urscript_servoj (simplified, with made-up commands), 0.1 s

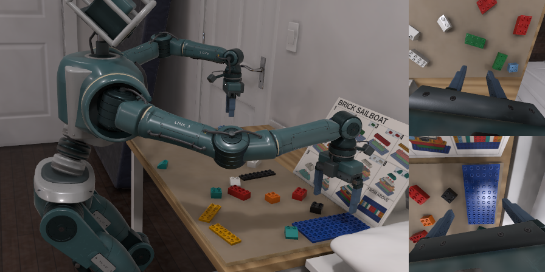R joints 76 38 -53 45 -118 101 -19, 599 -419 92, 1 1 -100, 33 -94 0, 110. L joints 106 42 -104 87 -78 87 -144, 518 233 143, 1 0 -100, 12 99 0, 46. Torso joints 324. Base. Camera -66 -1416 650, 27 91 -33, 96 -27 5
right: servoj([1.3291, 0.6566, -0.9185, 0.7803, -2.0613, 1.7578, -0.3299])
right: rq_move(0)
left: servoj([1.8529, 0.7383, -1.8238, 1.5216, -1.3637, 1.5173, -2.5078])
left: rq_move(149)
set_torso([0.324])
set_base([0.000, 0.000, 0.0000])

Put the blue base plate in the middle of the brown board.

right: servoj([1.2944, 0.6688, -0.9068, 0.7776, -2.0635, 1.7266, -0.2162])
left: servoj([1.7957, 0.8113, -1.8424, 1.5028, -1.4115, 1.4706, -2.6221])
